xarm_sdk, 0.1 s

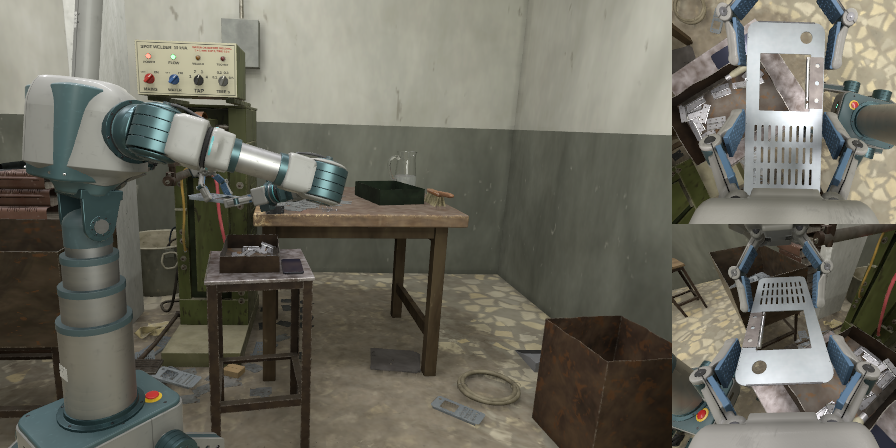R 449 17 863, -23 93 -28, 97 23 0, 96. L 434 77 871, 13 -50 -85, -97 -24 -1, 85. Base. Camera -453 -1063 1106, 77 59 -22, 61 -79 3
right.set_servo_cartesian([449.2, 17.4, 863.1, -179.1, -73.9, 102.7])
right.set_gripper_position(848)
left.set_servo_cartesian([433.7, 77.4, 871.4, -179.2, -31.4, -76.6])
left.set_gripper_position(756)
base.move(0.0, 0.0, 0.0)

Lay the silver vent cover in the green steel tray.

right.set_servo_cartesian([450.0, 14.4, 863.5, -179.0, -74.0, 102.6])
right.set_gripper_position(850)
left.set_servo_cartesian([433.8, 77.6, 871.9, -179.1, -31.4, -76.6])
left.set_gripper_position(672)
base.move(0.1, 0.1, 0.0)
